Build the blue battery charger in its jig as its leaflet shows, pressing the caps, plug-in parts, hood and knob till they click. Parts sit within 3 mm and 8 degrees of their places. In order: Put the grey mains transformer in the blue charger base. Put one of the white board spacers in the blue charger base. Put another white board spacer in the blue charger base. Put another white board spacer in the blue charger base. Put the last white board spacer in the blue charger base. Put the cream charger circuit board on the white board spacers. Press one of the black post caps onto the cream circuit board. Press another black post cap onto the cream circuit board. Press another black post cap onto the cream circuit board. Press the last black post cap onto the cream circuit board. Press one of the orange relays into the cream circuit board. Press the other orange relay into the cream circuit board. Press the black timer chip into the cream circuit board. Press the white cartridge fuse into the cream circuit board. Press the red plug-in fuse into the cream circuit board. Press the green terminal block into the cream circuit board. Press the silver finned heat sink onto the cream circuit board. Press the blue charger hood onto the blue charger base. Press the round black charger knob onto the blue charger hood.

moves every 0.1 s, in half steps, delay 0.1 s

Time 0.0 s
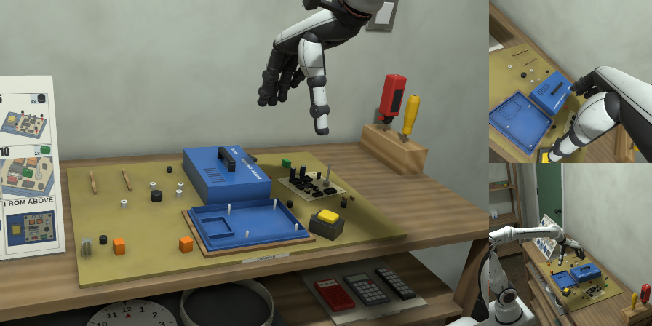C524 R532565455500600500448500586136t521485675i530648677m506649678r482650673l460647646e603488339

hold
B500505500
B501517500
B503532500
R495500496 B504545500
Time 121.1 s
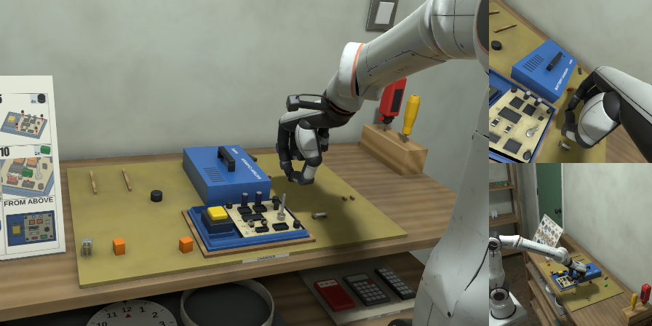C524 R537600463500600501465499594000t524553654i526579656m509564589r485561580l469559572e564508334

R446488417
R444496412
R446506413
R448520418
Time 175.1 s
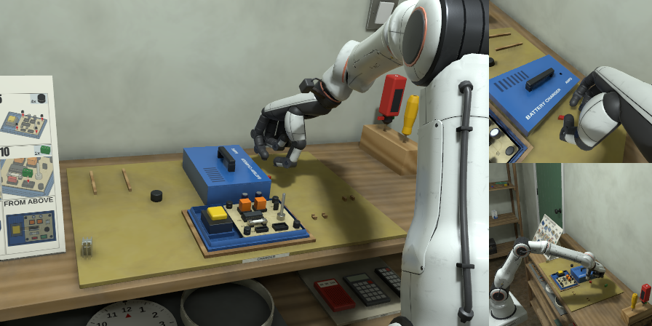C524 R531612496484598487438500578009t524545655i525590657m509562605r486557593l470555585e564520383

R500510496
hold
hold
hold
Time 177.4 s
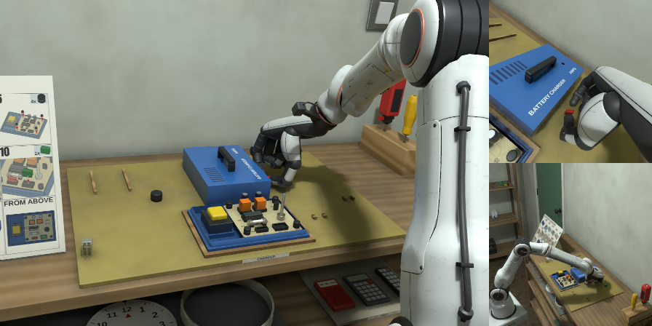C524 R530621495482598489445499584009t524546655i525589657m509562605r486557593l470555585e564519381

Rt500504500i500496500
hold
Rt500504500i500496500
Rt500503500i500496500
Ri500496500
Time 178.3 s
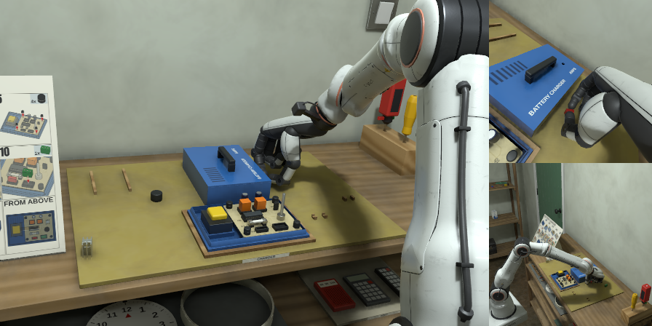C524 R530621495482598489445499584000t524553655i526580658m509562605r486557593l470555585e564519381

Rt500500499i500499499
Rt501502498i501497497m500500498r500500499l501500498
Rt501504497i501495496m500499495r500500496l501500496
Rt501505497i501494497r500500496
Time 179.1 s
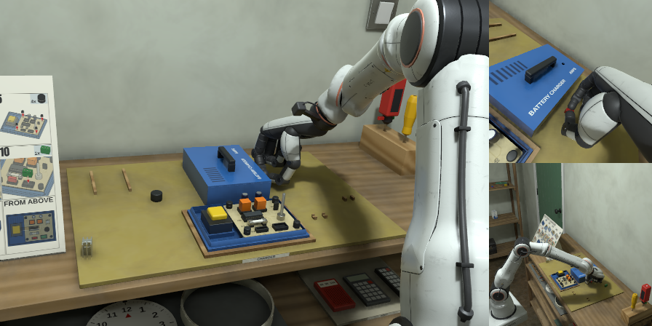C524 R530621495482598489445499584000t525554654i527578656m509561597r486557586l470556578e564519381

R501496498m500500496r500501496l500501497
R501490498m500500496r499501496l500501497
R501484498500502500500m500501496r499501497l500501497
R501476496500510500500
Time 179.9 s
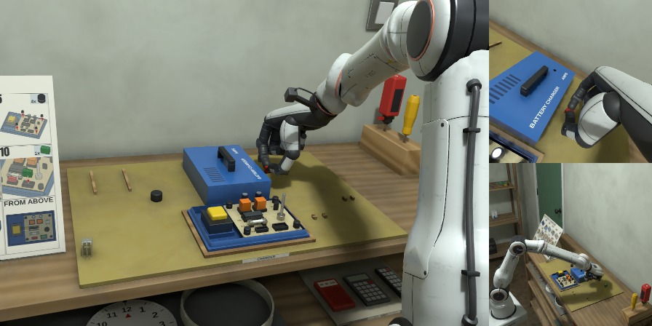C524 R530612494480598493466500594000t525554654i527578656m509564589r486560580l469559572e563515372

R501460487501544498500
R498468482499542497500
R497474475499538497500
R496480473501536498500
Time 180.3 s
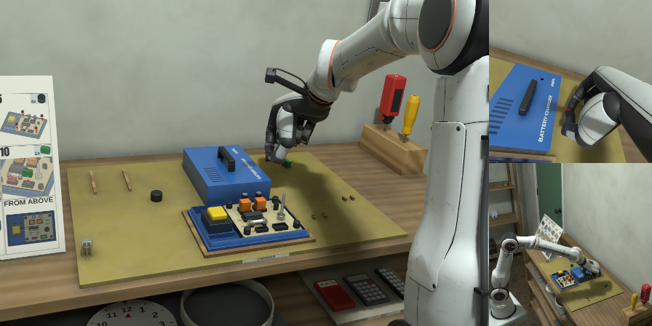C524 R529604491478598500500500600000t525554654i527578656m509564589r486560580l469559572e561511361

R496486471501536498500
R497490469499538497500
R498492467497538497500
R497494464499540497500
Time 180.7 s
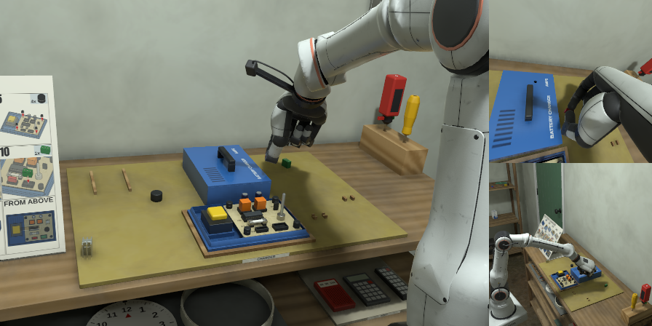C524 R529602485479598505525500597000t525554654i527578656m509564589r486560580l469559572e561509352

R495496464499544497500
R495496462497548497500
R496498460497552497500
R494500459499554497500
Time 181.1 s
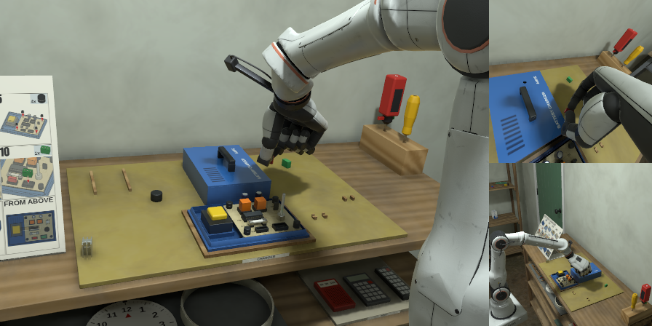C524 R528601477483598513562500578000t525554654i527578656m509564589r486560580l469559572e560508348

R494500459499554497500
R494500459496554499500
R494502459496554499500
R494502459496554499500
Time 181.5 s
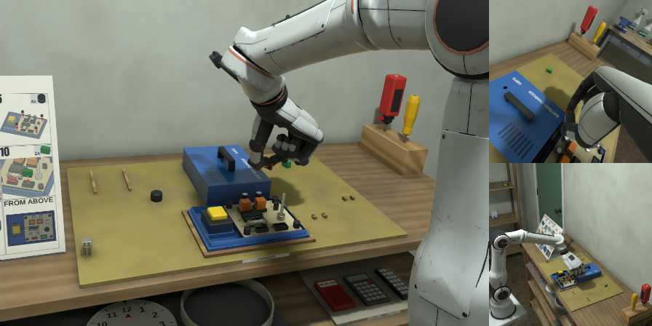C524 R527601469488597519586501551000t525554654i527578656m509564589r486560580l469559572e557509350

R494502459494554498500
R493500461494554498500
R493502461496554499500
R493502461496554500500
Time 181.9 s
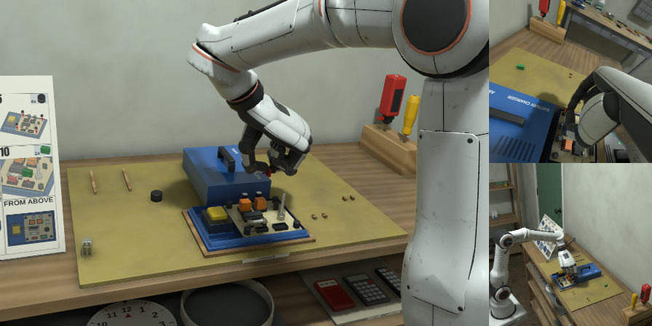C524 R526601460497598521600501507000t525554654i527578656m509564589r486560580l469559572e551510356

R494502459496554500500
R494502459496554500500
R494502459498554499500
R494502459498556499500
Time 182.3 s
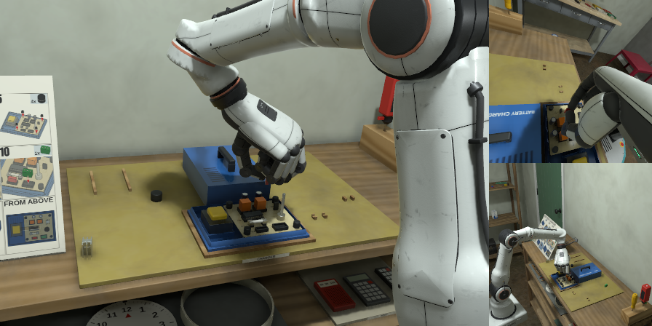C524 R525601451506598521594502467000t525554654i527578656m509564589r486560580l469559572e547513362

R495504457496556500500
R495506457496554500500
R494510455497556501500
R493514457497554501500
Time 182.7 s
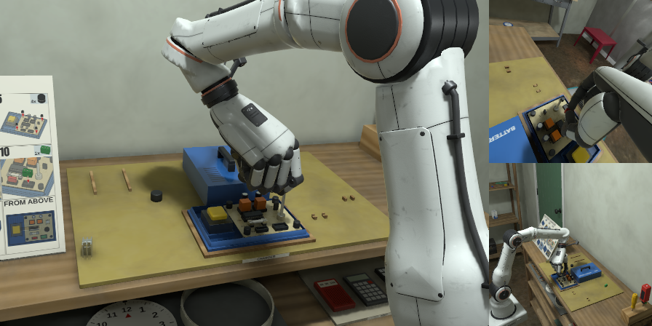C524 R524602443512598517576502435000t525554654i527578656m509564589r486560580l469559572e544515366

R497522458497554501500
R498530467497552501500
R498534478497546501500
R498534489497538503500
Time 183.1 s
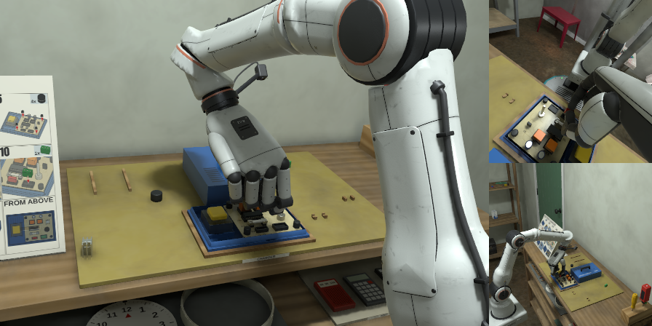C524 R523609436518598511543502410000t525554654i527578656m509564589r486560580l469559572e543517371

R500526496499528504500
R501516498499516502500
hold
hold
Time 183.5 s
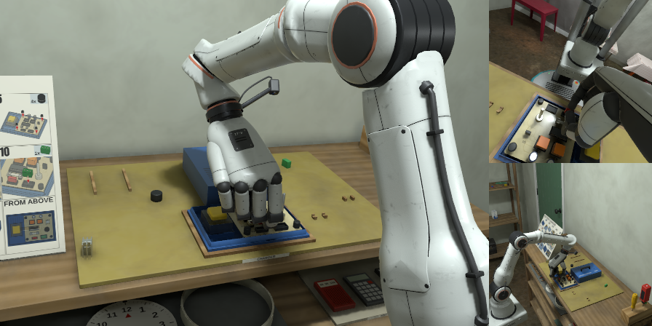C524 R523612435518598508534501406000t525554654i527578656m509564589r486560580l469559572e543518374

R503500499499502502500
R503502499499504502500
R502502501499506502500
R501500498499506502500
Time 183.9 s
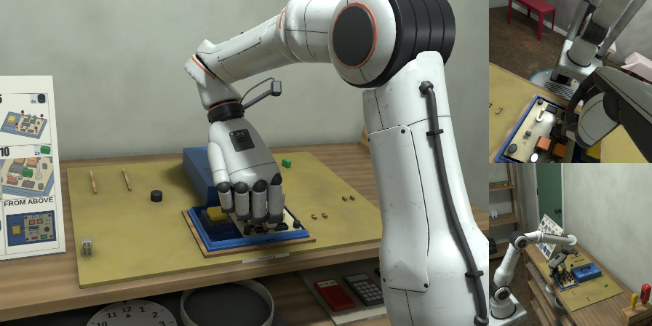C524 R523613435518598507531501405000t525554654i527578656m509564589r486560580l469559572e543519374

R501500498499506502500
R502502501499506502500
R502502501499506502500
R501502498497506501500
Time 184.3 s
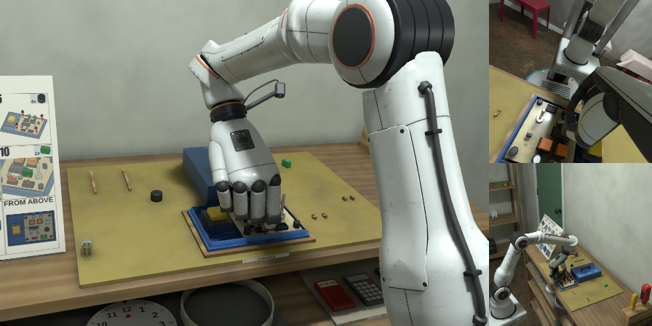C524 R523614435517598506527501404000t525554654i527578656m509564589r486560580l469559572e544519375

R501500498499506502500
R502502501499506502500
hold
R503502499499504502500
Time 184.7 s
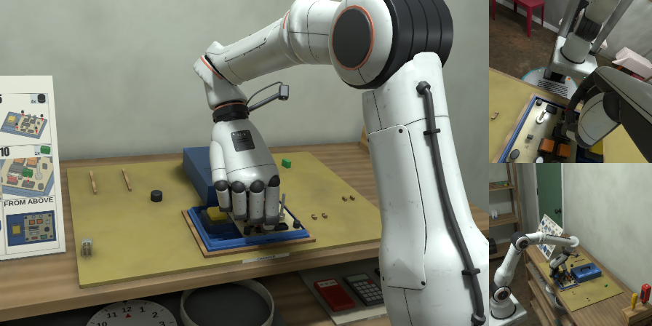C524 R523614435516599504523500403000t525554654i527578656m509564589r486560580l469559572e544519376

R501502498
R501504498500502500500
R501504498
R503504499
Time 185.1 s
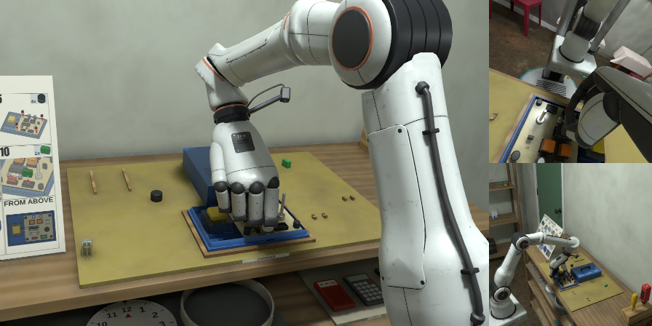C524 R523615435516599503521500402000t525554654i527578656m509564589r486560580l469559572e544520377

R503504499
hold
hold
Rt500504499i500497499r500501499
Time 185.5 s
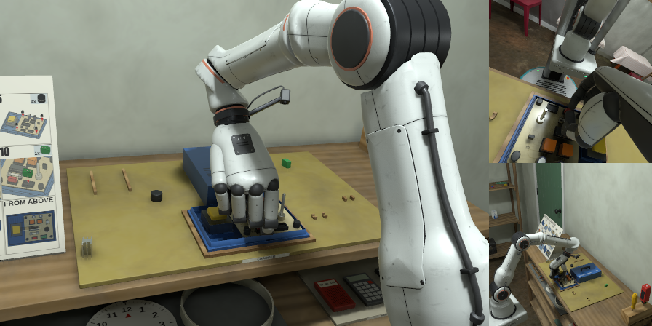C524 R523616435516599503521500402000t524553654i526578656m509564589r486561579l469559572e544520377

Rt500501500i500499500r500501500
R503496499t500499500i500501500r500499500
R501490498t500499500i500501500r500499500
R501484498t500498500i500502500
R501480498t500498500i500502500
R501484498
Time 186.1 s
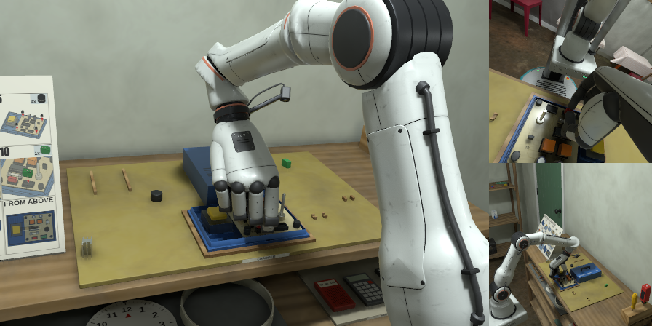C524 R523613435516599504521500402000t524551654i526580656m509564589r486560580l469559572e544519376

Ri499503500m500499505r500500504l500499502
Rm500498510r500499505l501497507
Rm500498511r500498510l501498505
Rl501497505
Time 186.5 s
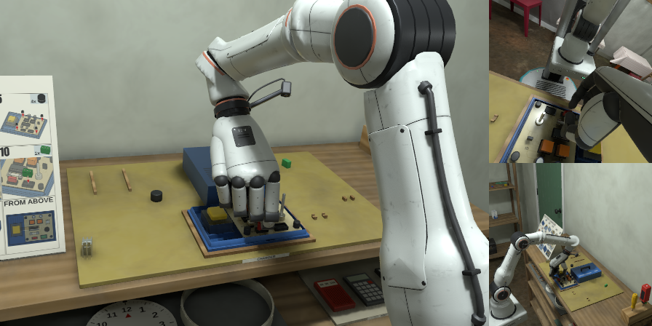C524 R523612435516599504521500402001t524550654i525583656m509561599r486558586l469556578e544519376

Rt500499501m499499504r499499506l501499506
R503500499m499500503
R504500501m500501503r500500503l500501504
hold
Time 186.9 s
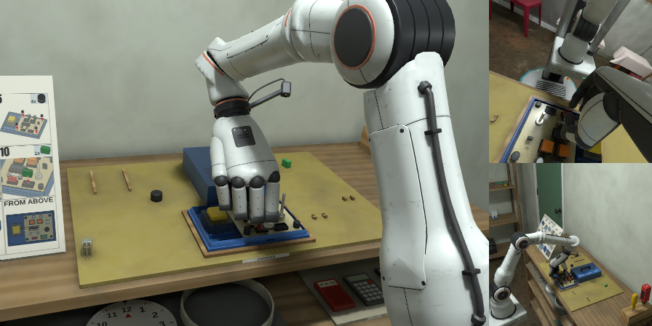C524 R523612435516599504521500402002t524549655i525584657m509561603r486557592l470555583e544519376

Rm500501502
hold
hold
R503496493502488494500t500496500i499504500
R504494489504480491500
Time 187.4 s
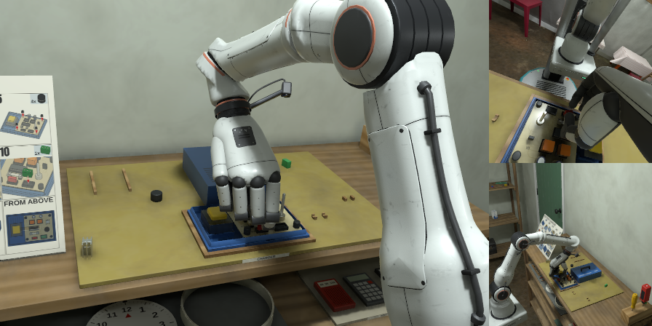C524 R523612436517599504522500402003t524549655i525584657m509562605r486557594l470556585e544519376

R502500490503484493500i500503500
R501508496i500501500
R502510501
R501508498
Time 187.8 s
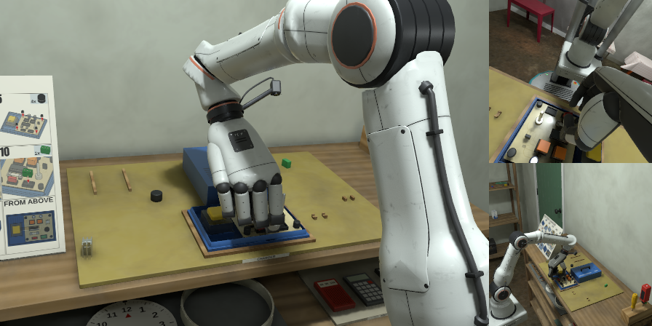C524 R524613435520598507531500405009t524545655i525588657m509562605r486557594l470556585e543519374

R501506498
R501506498
hold
hold
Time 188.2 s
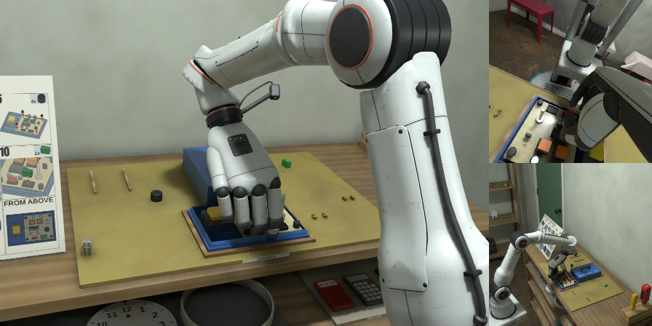C524 R523615434521598507531500405009t524545655i525588657m509562605r486557594l470556585e543519375

hold
Rt500506500i500495500
R503498499
Ri500495500
Rt500503500i500495500
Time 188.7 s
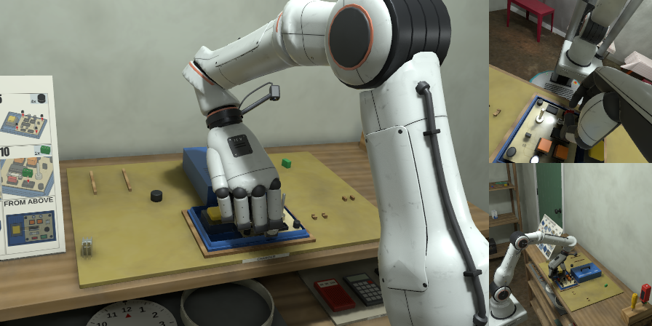C524 R524615434520598507531500405001t524551655i525583657m509562605r486557594l470556585e543519375

Ri501495500
Rt500503500i501494500
Rt500504500i501494500
Rt500500499i500499499
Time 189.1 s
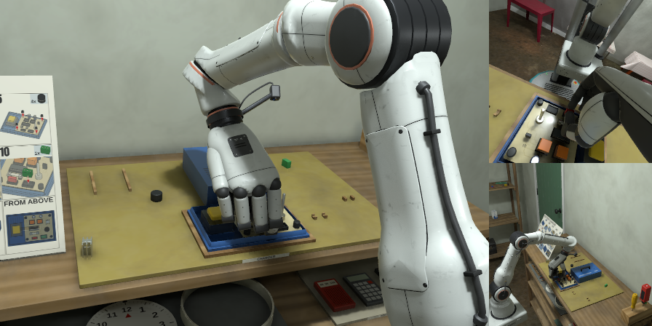C524 R524615434520598507531500405000t524553655i526579658m509562605r486557594l470556585e543519375

Rt501502497i500498497m500500498r500500498l501500498
Rt501505496i501496496m500499495r500500496l501500496
Ri501495497r500500496
Rm500500495r500500496l501501496
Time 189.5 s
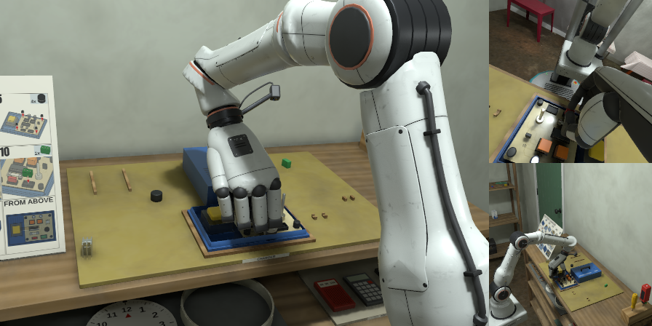C524 R524615434520598507531500405000t524553654i527578656m509561602r486557591l470556582e543519375

Rm500500495r500500496l501501496
Rm500500496r500500496
Rm500500496r500501496l500501497
R501496498m500500496r500501496l500501497
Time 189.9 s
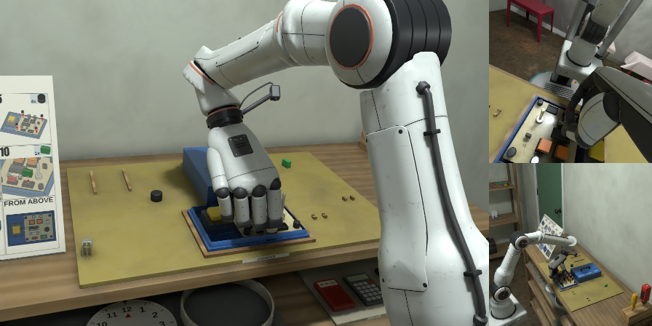C524 R524615434520598507531500405000t524553653i527577656m509561596r486557586l470557577e543519375

R501494498m500500496r499501496l500501497
R501492498m500501496r499501497l500501497
R503490499
R503492499m500502498r500502498l500501498
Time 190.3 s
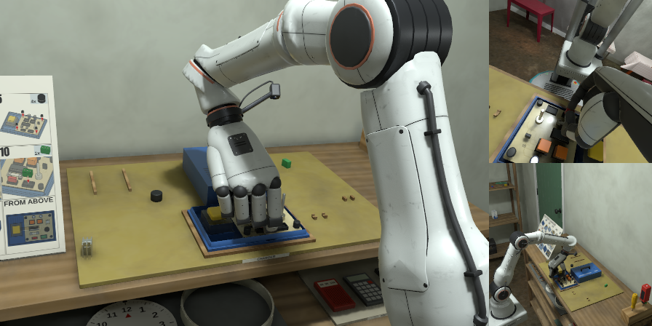C524 R523614434520598507531500405000t524553653i526577656m509562591r486558581l469559573e543519374

hold
hold
R500500500r499502499
R499502502
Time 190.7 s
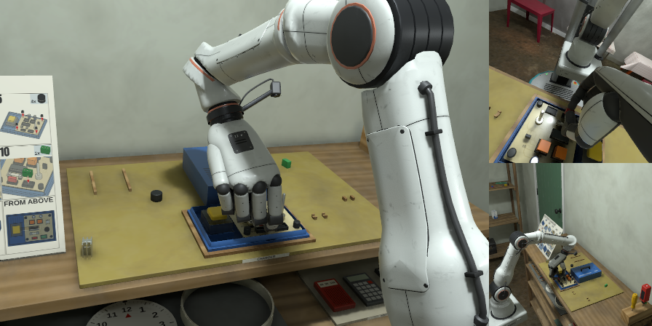C524 R523613434520598507531500405000t524553653i526577656m509564589r486560579l469559572e543519374

hold
R502502501498502499500
R501502503
hold
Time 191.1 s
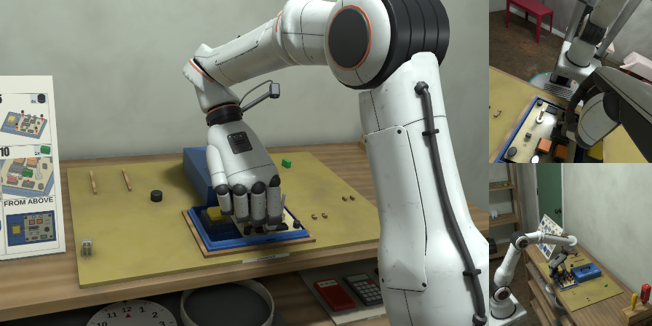C524 R523614435521598506530499405000t524553653i526577656m509564589r485561579l469559572e542519376

R500502500
R501504498
R503504499
R503502499
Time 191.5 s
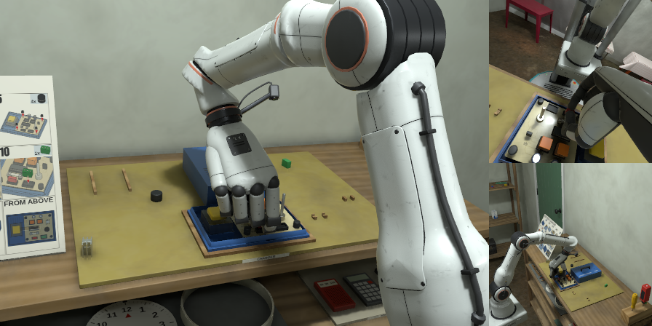C524 R523615435521598506530499405000t524553653i526577656m509564589r485561579l469559572e542520376

R503504499
R501504498
hold
hold
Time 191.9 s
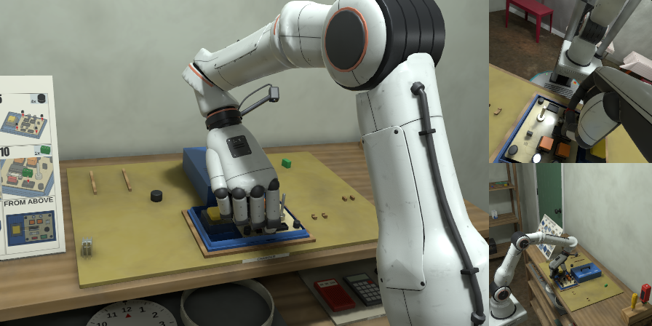C524 R523616435521598506530499405000t524553653i526577656m509564589r485561579l469559572e542520376

hold
Rt500502499i500498499
R503498499t499500500i500499500
R503494499t500499500i500501500
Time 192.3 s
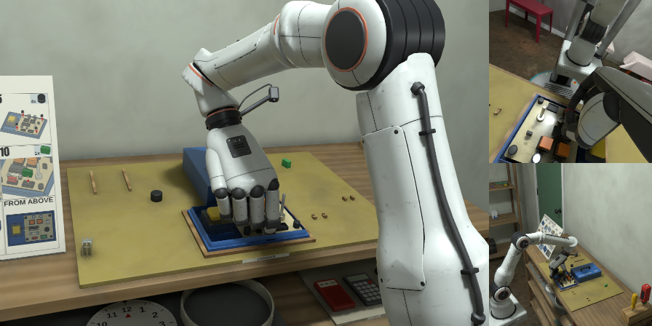C524 R523616435521598506530499405000t524553653i526578656m509564589r485561579l469559572e542520376

R501490498t500498500i500502500
R500484500t501498500i500502500
R502480501i500502500
R503486499t500499500i499503500m500499503r500499502l500499502
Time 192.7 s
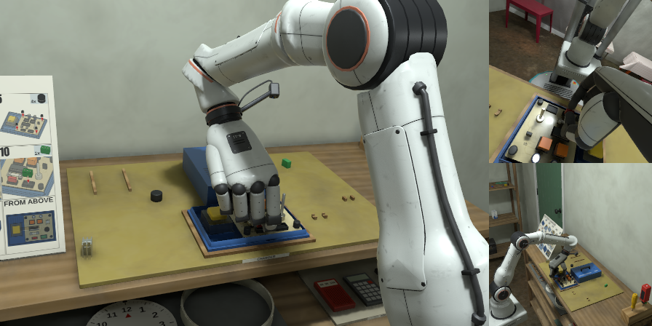C524 R523613435521598506530499405000t525550654i526580656m509564589r485561579l469559572e542519376

Rm500499508r500498506l500498505
Rt500500501i500502501m500498510r501495507l501497508
Rt500500501m500497507r500498508l501499505
R501498498499500502500t500503501i500498501m499500509r500499509l501498508
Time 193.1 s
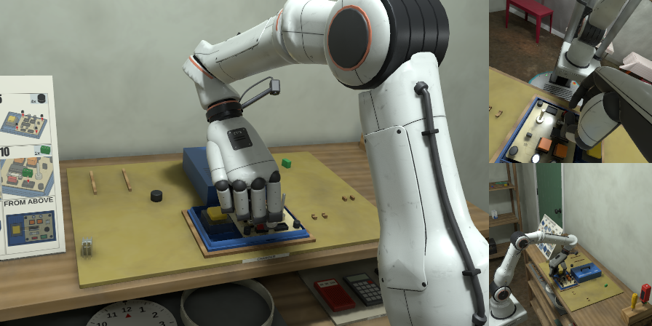C524 R523612435521598506530499405000t525550654i526583657m509560600r486557589l469557580e542519375

R503498499498498512500t500505500i500495500
R504496500494496521500t500505500i500494500
R504496500492494527500t500504500i501494499
R502496501493494525500t500503500i501494499
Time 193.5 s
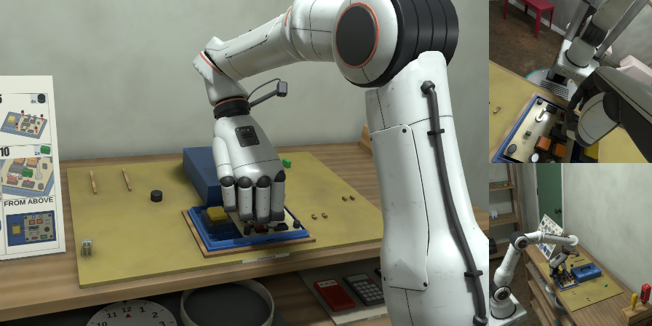C524 R523612435508600502533500406000t525556655i526578657m509561605r486557594l469555585e545518375

R502498501496496516500t500503500
R503500499t500499500i500499500
R503504499t500502498i500497498m500500498r500500498l501501498
R501506498t500502499m500500496r500500496l501501497
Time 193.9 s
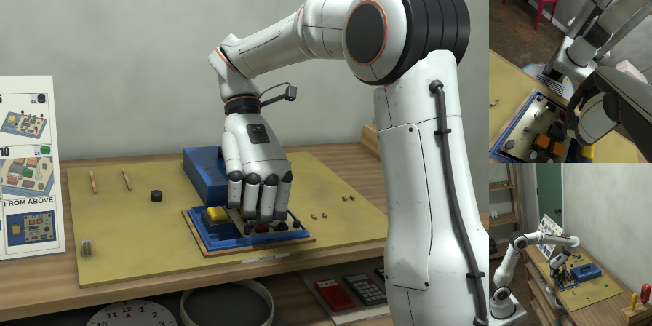C524 R523613435501600501535500406000t524557654i527575656m509562604r486557593l470556584e547518374

R501508498t501504498i501495498m500500495r500500496l501501496
R501508498t500502500i500498500m500500495r500500496l501500496
R501510498i500499500m500500496r500501496l500501497
R500512500t500504498i500497499m500500497l500501497
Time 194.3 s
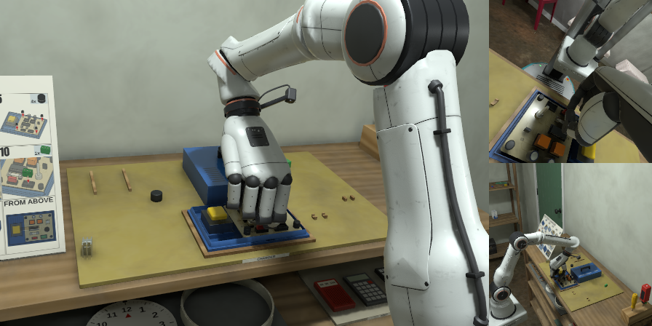C524 R523613435501600501535501406000t525557654i527574655m509562598r486558587l470557579e547518374

R502516501t501506498i501496499m500500496r500501496l500501497
R502520501m500500496r500501496l500501497
R502522501m500500496r500501496l500501497
R502524501m500500496r500501497l500501497
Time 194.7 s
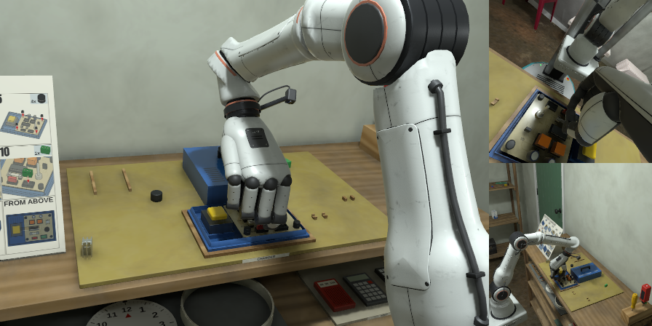C524 R523614435501600501535501406000t525558653i528573654m509562594r486559583l469558575e546518375

R502526501m500501496r499501497l500501497
R502530501r499502498
Rm500502498r499502498
hold
hold
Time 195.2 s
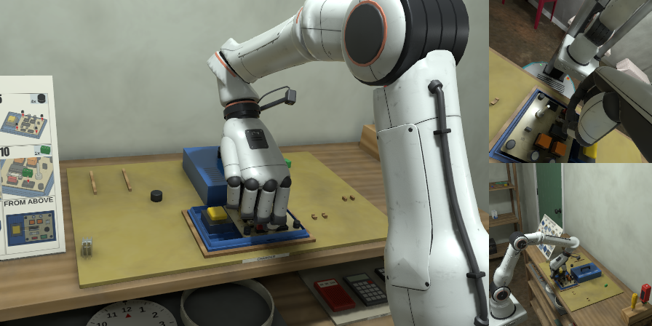C524 R522614435501600502534501406000t525558652i528574653m509564589r485561580l469559572e546518375

R502514501t501503500i500497501m500500501r500500501l500500501
R501502498500500500500t500498502i499503503m500498507r500499502l502497503
R501498498t500492502i498510503m500499508r500497509l501498506
R501498498t500491502i498512503m500499513r500498507l501498507
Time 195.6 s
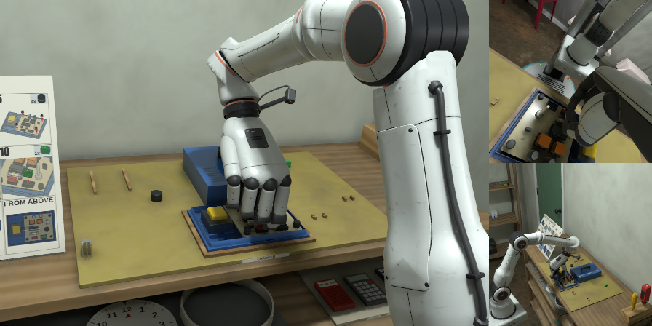C524 R522614435501600502534501406000t525553653i526580656m509563597r486558586l469557577e547518374

R503496499t500492501i498511502
R503490499i499504501m500498505r500500503
R503476499500496500500t500499500m500500502r500500503l500500502
R502460501500490500500i500499500r500500503l500500502
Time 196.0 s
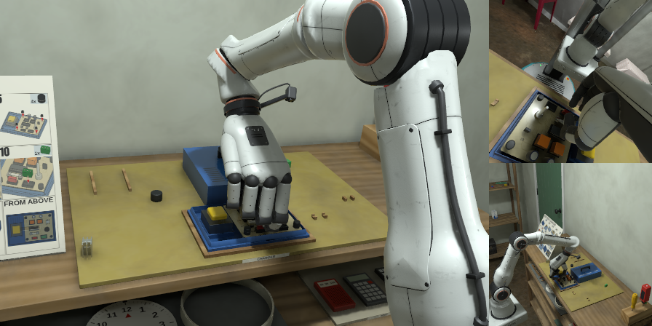C524 R523611435501600502535501407005t525547654i525586657m509561604r486558590l469556581e547517374

R504444512500480500500r500500503l501500502
R509438531500468500500l501500502
R517454562498456499500r500499502
R523474590498448499500l500499501
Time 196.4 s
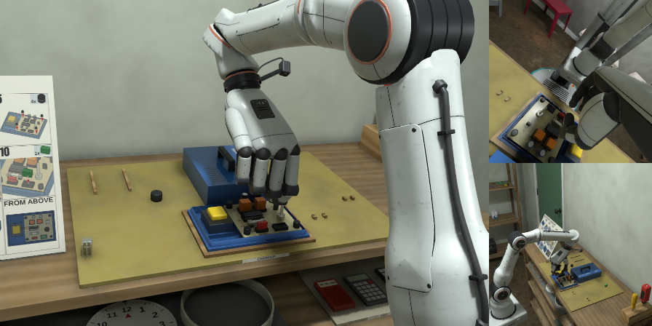C524 R525599445499600501560501420005t525548654i525586657m509562605r486557593l470556584e546518374

R527492602499446497500
R529498603501444498500
R527500598503444499500
R527500598503442499500
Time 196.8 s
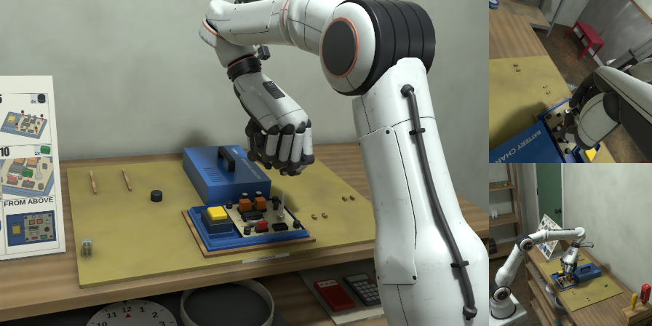C524 R531598467499600499587500452005t525548654i525586657m509562605r486557594l469555584e542524384

R524498593504444500500
R524498593504444500500
R524498595504442500500
R524498595504444500500
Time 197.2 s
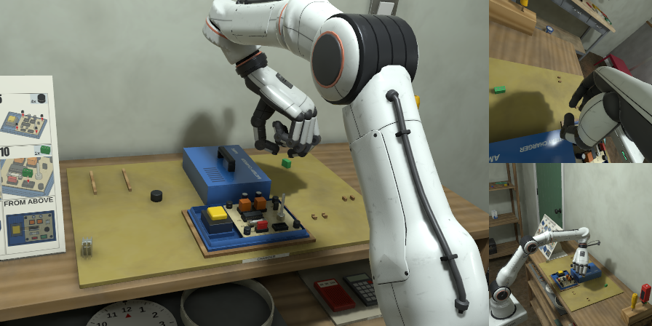C524 R536598485500600498599500487005t525548654i525586657m509562605r486557594l469555584e542529390

R526498595506442500500
R527500598506442502500
R528506601506444502500
R526518600506446502500
